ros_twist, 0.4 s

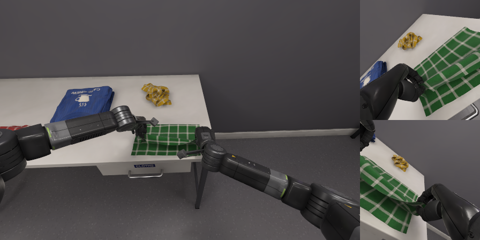R 536 -111 891, 41 0 -91, 91 0 41, 0, tips 15 44 122, 21 55 125, 4 55 124, -13 51 122, -28 53 109. L 573 143 895, -5 1 -100, -99 11 5, 0, tips 16 -44 122, 21 -57 125, 4 -54 124, -13 -51 121, -28 -54 109. Base. Head -3 45. Camera 74 -4 1484, 71 -4 -71, -5 -100 0

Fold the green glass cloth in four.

right_twist: {linear: {x: -0.003, y: -0.001, z: -0.004}, angular: {x: 0.00, y: 0.01, z: -0.01}}
right_gripper: {position: 0.000}
right_thumb: {thumb_x: 0.000, thumb_y: 0.000, thumb_z: 0.000}
right_index: {index_x: 0.000, index_y: 0.000, index_z: 0.000}
right_middle: {middle_x: 0.000, middle_y: 0.000, middle_z: 0.000}
right_ring: {ring_x: 0.000, ring_y: 0.000, ring_z: 0.000}
right_little: {little_x: 0.000, little_y: 0.000, little_z: 0.000}
left_twist: {linear: {x: -0.001, y: -0.001, z: -0.004}, angular: {x: 0.00, y: 0.00, z: 0.00}}
left_gripper: {position: 0.000}
left_thumb: {thumb_x: 0.000, thumb_y: 0.000, thumb_z: 0.000}
left_index: {index_x: 0.000, index_y: 0.000, index_z: 0.000}
left_middle: {middle_x: 0.000, middle_y: 0.000, middle_z: 0.000}
left_ring: {ring_x: 0.000, ring_y: 0.000, ring_z: 0.000}
left_little: {little_x: 0.000, little_y: 0.000, little_z: 0.000}
cmd_vel: {linear: {x: 0.000, y: 0.000}, angular: {z: 0.000}}
head: {pan: 0.00, tilt: 0.00}
